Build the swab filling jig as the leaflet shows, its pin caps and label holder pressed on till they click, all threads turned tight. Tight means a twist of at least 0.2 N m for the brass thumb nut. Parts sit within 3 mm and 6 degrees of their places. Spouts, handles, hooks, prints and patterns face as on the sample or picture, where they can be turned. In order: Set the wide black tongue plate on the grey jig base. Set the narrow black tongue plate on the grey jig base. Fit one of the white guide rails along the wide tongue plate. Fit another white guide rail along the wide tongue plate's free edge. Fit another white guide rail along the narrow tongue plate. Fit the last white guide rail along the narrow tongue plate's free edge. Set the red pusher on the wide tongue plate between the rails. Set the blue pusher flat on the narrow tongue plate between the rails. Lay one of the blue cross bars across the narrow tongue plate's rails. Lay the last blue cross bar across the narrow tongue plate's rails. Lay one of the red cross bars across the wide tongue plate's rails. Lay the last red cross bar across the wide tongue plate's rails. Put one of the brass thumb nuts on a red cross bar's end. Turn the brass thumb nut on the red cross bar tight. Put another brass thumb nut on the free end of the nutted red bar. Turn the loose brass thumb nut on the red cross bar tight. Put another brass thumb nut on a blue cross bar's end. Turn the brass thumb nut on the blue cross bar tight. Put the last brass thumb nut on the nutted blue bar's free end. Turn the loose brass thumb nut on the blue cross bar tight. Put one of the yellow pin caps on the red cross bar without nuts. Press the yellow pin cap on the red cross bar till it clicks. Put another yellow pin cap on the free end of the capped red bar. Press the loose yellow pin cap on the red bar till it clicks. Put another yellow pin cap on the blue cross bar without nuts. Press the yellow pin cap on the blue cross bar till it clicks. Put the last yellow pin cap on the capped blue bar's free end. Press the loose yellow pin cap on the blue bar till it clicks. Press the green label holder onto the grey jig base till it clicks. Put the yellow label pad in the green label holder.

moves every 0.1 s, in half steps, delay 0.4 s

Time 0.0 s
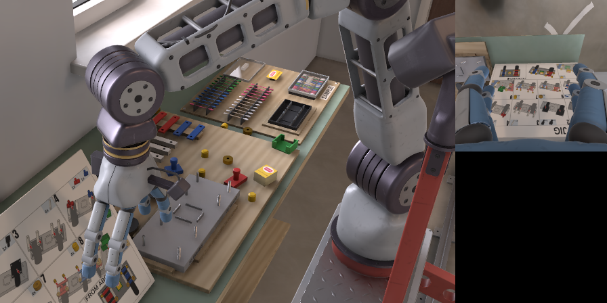C534 R468656411500600500459500409126t518426647i518574647m482574647r482426647e548570458

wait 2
R500502500
Re498490496
Re496482495
Re496478495
Re495478494
Re496474492
Re494470491
Re493468490
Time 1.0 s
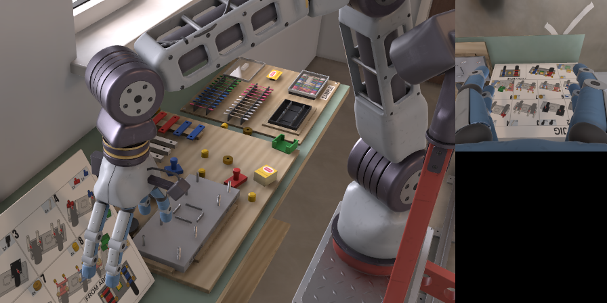C534 R468655411500600500459500409126t518426647i518574647m482574647r482426647e547568457

Re492466487
Re492466487
Re492468487
Re492470487
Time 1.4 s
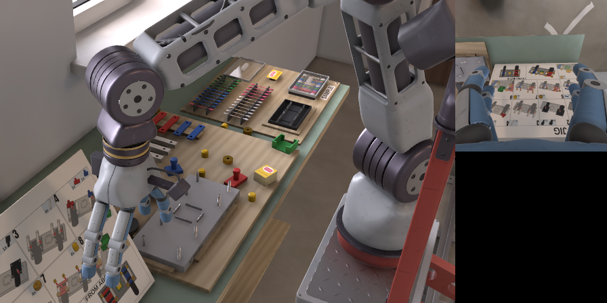C534 R468656411500600500459500409126t518426647i518574647m482574647r482426647e547563456

Re492470487
Re492470487
R500500500e494472485
Re494472485
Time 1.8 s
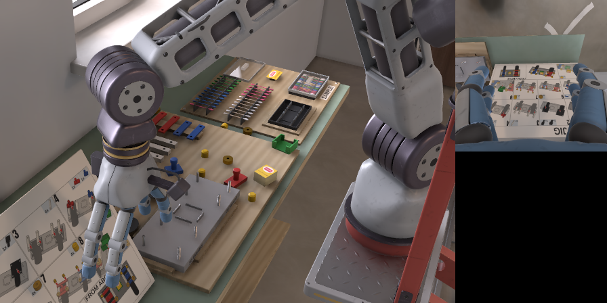C534 R468656411500600500459500409126t518426647i518574647m482574647r482426647e545556453

Re494474485
R500498500e494476488
Re496482489
Re496486492
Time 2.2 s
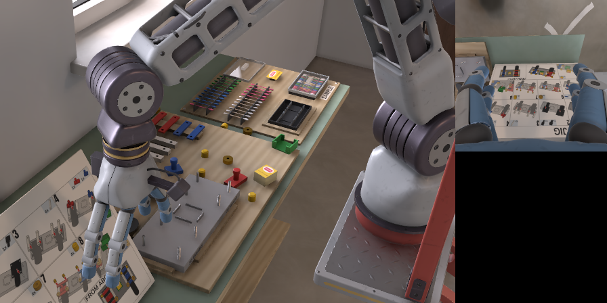C534 R468656411500600500459500409126t518426647i518574647m482574647r482426647e543550450

hold
Re500494497
hold
hold
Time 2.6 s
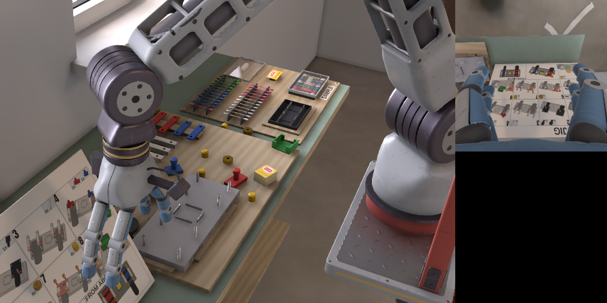C534 R468656411500600500459500409126t518426647i518574647m482574647r482426647e542545447

hold
hold
R501482498
R501464498
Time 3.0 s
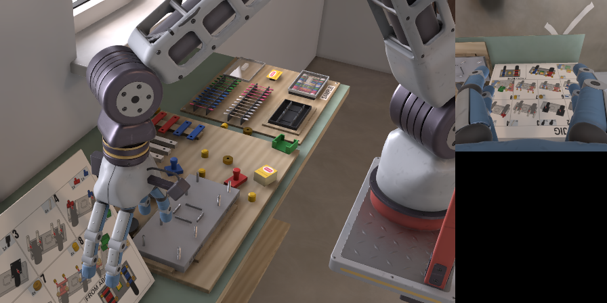C534 R468656411500600500459500409126t518426647i518574647m482574647r482426647e542544447

R500438500
R500424500
R500410503
R498412506t500502500i500499500m500499500r500501500
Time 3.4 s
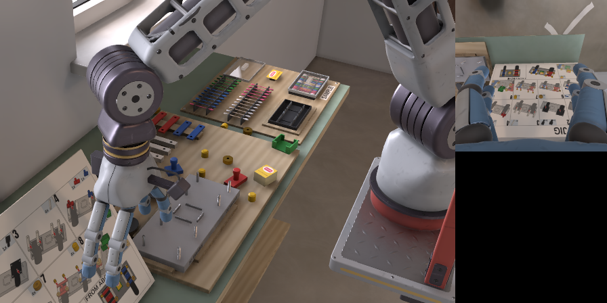C534 R468655411500600500459500409126t518426647i518574647m482574647r482426647e542544447

R490426523t500505500i500495500m500495500r500505500
R483444542t500508500i500492500m500492500r500508500
R476446569t500510500i500490500m500490500r500510500
R470440587t500510500i500490500m500490500r500510500
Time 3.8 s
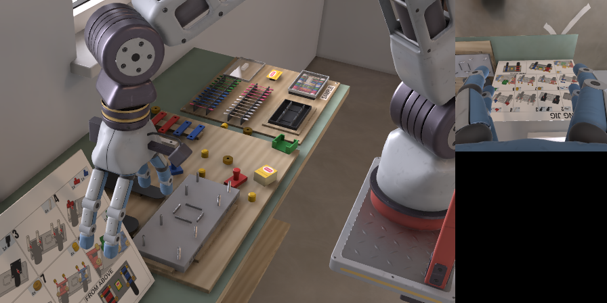C534 R468640411500600500459500409126t518426647i518574647m482574647r482426647e547540449

R464440601t500508500i500496500m500496500r500504500
R460446607t500505500i500496500m500496500r500504500
R459458614t500498500i500500499m500500499r500500499
R458470616t500508502i500478501m500478501r500522501
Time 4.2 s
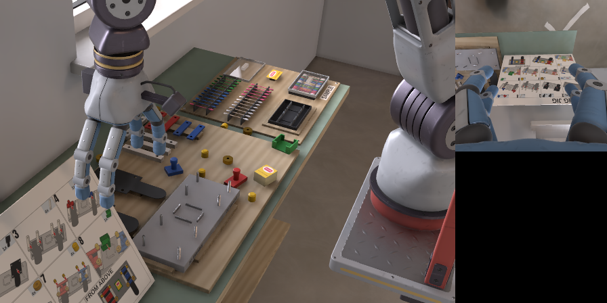C534 R465626419500600500459500409114t518435647i518565647m482565647r482435647e550538454

R458488619t500497500i500500499m500500499r500500499
R457504620t500500499i500501499m500501499r500499499
R458524616t500498498
R460544610t500501499i500503500m500503500r500497500
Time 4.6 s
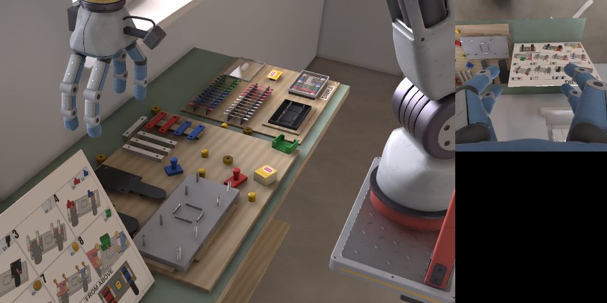C534 R458615441500600500459500409101t518442647i518559647m482559647r482441647e549537462

R463564602502502501500
R466578595
R472594581
R476604569
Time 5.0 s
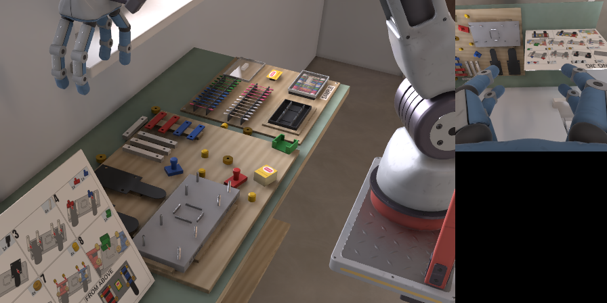C534 R449615466501600499459500409097t518443647i518556646m482556646r482444646e543540470

R478610559
R483614550
R486620542
R489622534
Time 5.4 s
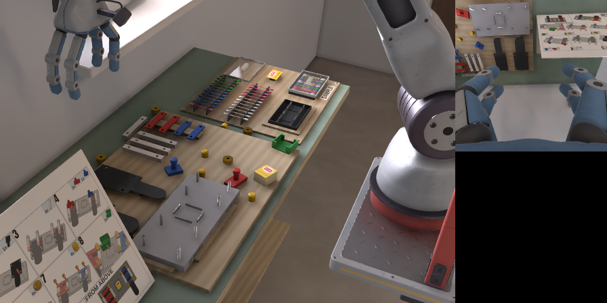C534 R442631486500600500458500409097t518443646i518557647m482557647r482443647e534545478

R491626528
R492624521
R492626517
R495626514
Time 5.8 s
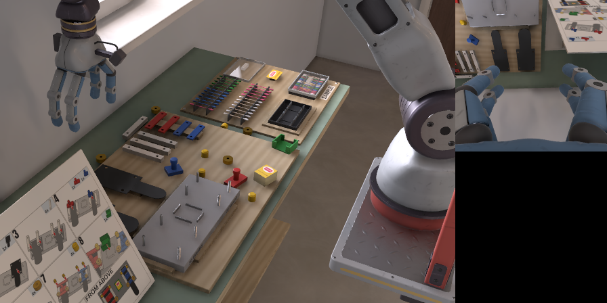C534 R438655496500600500458500409097t518443646i518557647m482557647r482443647e524554483

R497620510
R498608506
R499584502
R499562502
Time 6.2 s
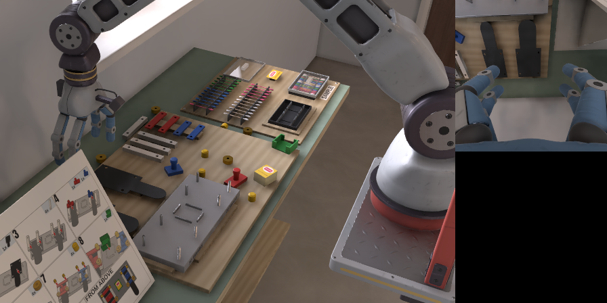C534 R436681501500600500458500409097t518443646i518557647m482557647r482443647e514565487

R500542500
R500534500
R500518500
hold
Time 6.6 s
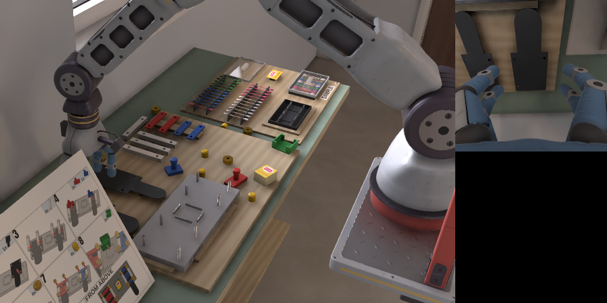C534 R436703503500600500458500409097t518443646i518557647m482557647r482443647e505577490

R500498500
hold
R500502500
R502512501
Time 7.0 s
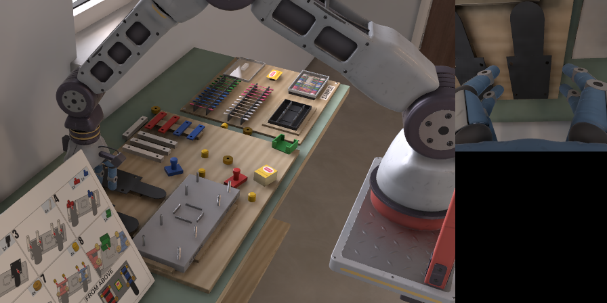C534 R436711503500600500458500409097t518443646i518557647m482557647r482443647e503582490

R506524502
R506532502
R504534501
R500534500
R500530500
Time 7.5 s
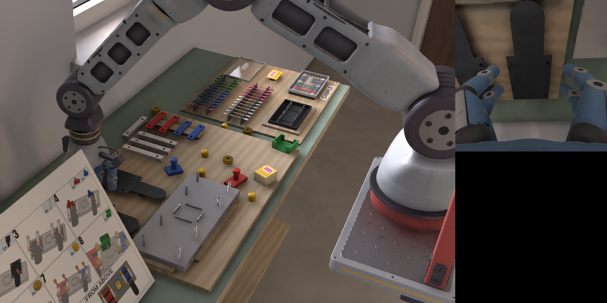C534 R436711503500600500458500409097t518443646i518557647m482557647r482443647e503582490

R500520500
hold
hold
Rt500503500i500499500m500499500r500501500
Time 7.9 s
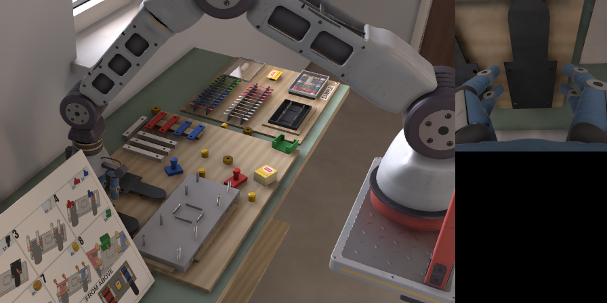C534 R437718503500600500458500409097t518443646i518557647m482557647r482443647e501586491

Rt500504500i500496500m500496500r500504500
Rt500505501i500495501m500495501r500505501
Rt500500501i500499500m500499500r500501500
Rt500499500
Rt500501500i500495500m500495500r500505500
Rt500499500i500500499m500500499r500500499
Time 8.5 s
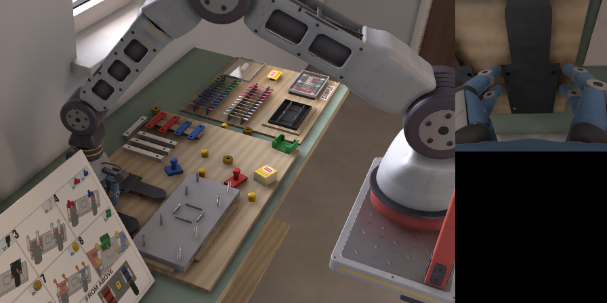C534 R437721503500600500458500409094t518446646i518556647m482556647r482444647e500588491

Rt500501500i500499500m500499500r500501500
Rt500505500i500495500m500495500r500505500
Rt500506500i500493501m500493501r500507501
Rt500500499i500499500m500499500r500501500
Rt500501500i500496500m500496500r500504500
Rt500504500i500493500m500493500r500507500
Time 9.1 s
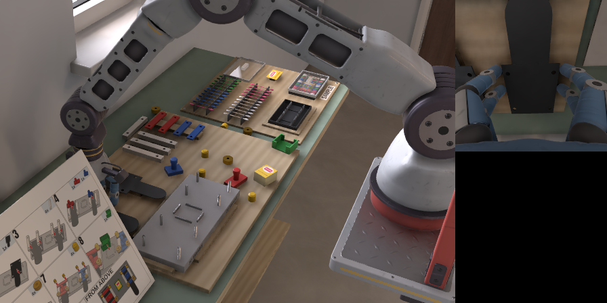C534 R437720503500600500458500409089t518447647i518552647m482552647r482448647e500588491

hold
Ri500494500
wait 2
R501482498
R508462496
R525446486
R545448476
R561452468
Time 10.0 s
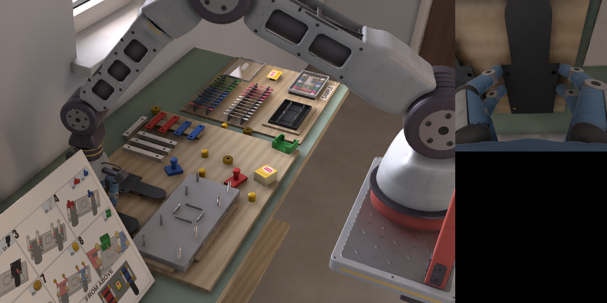C534 R437720503500600500458500409084t518449647i518550647m482550647r482450647e500588491

R571464466
R576474462
R578480459
R578486459
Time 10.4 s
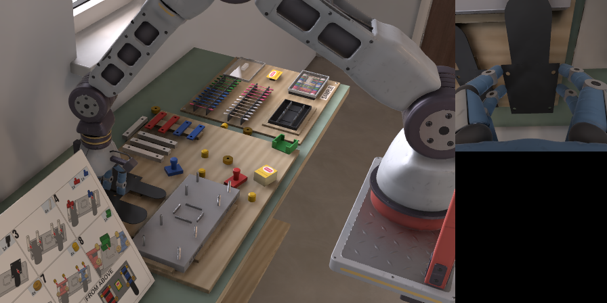C534 R443710500500600500458500409084t518449647i518550647m482550647r482450647e505578489

R580492460
R580498460
R578500459
R574508461
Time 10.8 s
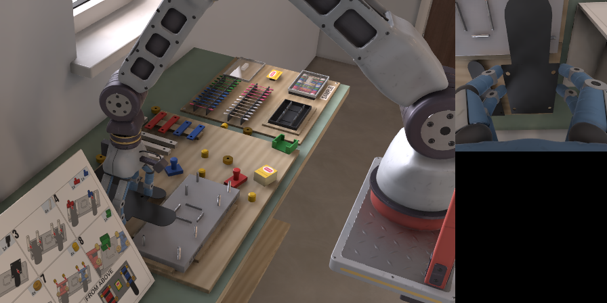C534 R459705492500600500458500409084t518449647i518550647m482550647r482450647e513566485

R568512466498502499500
R551518476
R532520484
R514516491
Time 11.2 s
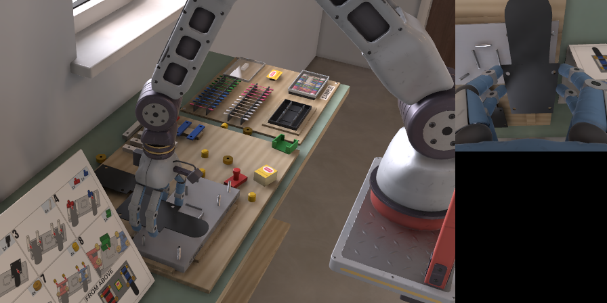C534 R475704484500600500458500409084t518449647i518550647m482550647r482450647e519558480

hold
hold
hold
hold
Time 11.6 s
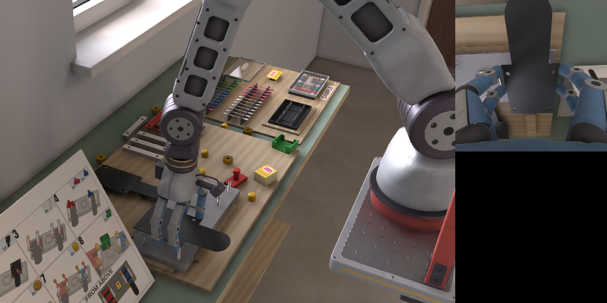C534 R484708479500600500457500410084t518449647i518550647m482550647r482450647e520557477

R500500500
R503504500
R503508500
R503512500500498500500
R500512500
R500510500
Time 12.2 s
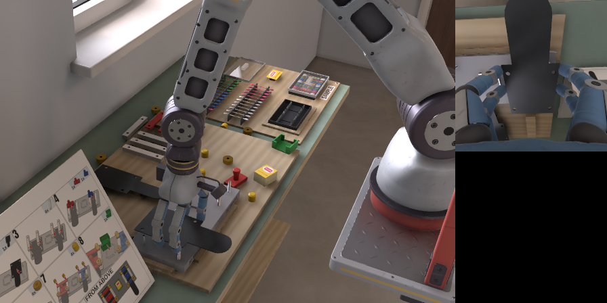C534 R484708479500600500457500410084t518449647i518550647m482550647r482450647e519557477

R500510500
R500510500
R500510500
R500510500
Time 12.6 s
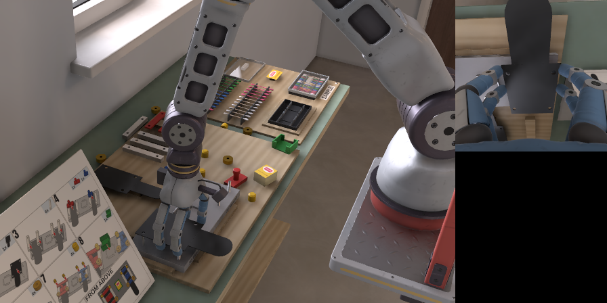C534 R485711478500600500458500409084t518449647i518550647m482550647r482450647e518559477

R500510500
R500510500
R500510500
R500512500
